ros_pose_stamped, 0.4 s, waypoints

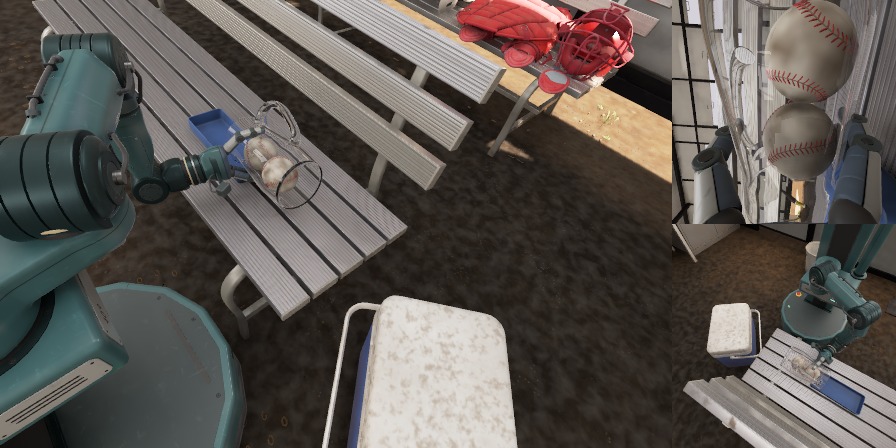R 517 178 465, 97 -25 3, 0 -11 -99, 96, tips 0 -51 124, 10 61 123, -10 59 123. Camera 247 -320 982, 43 40 -81, 76 -64 8
pose: {position: {x: 0.5166, y: 0.1783, z: 0.4648}, orientation: {x: -0.455, y: 0.528, z: -0.591, w: 0.406}}
gripper: {position: 0.0965}
thumb: {thumb_x: 0.0000, thumb_y: -0.0507, thumb_z: 0.1238}
index: {index_x: 0.0097, index_y: 0.0614, index_z: 0.1228}
middle: {middle_x: -0.0097, middle_y: 0.0590, middle_z: 0.1232}

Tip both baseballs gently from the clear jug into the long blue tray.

pose: {position: {x: 0.5167, y: 0.1791, z: 0.4691}, orientation: {x: -0.463, y: 0.516, z: -0.602, w: 0.397}}
gripper: {position: 0.0821}
thumb: {thumb_x: 0.0000, thumb_y: -0.0202, thumb_z: 0.1232}
index: {index_x: 0.0097, index_y: 0.0285, index_z: 0.1278}
middle: {middle_x: -0.0097, middle_y: 0.0291, middle_z: 0.1272}
